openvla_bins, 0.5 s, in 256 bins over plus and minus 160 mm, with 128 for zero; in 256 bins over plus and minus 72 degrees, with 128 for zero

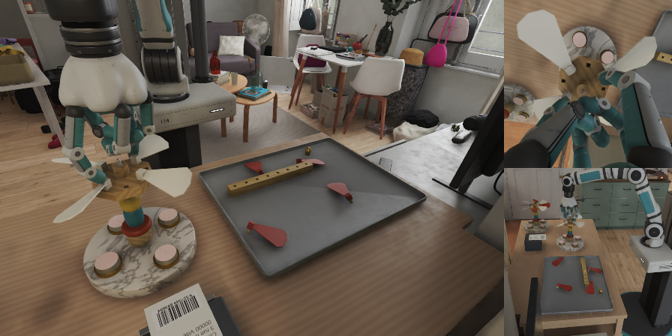R -192 -15 402, -4 83 56, 98 14 -15, 25, tips 0 29 98, 37 -11 149, 5 -15 115, -4 -17 114, -42 -14 149. Base. Camera 431, 3 -83 -56

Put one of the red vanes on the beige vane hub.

128 123 124 128 128 128 50 128 128 128 125 129 125 128 128 128 128 128 128 135 130 125 128 128 128
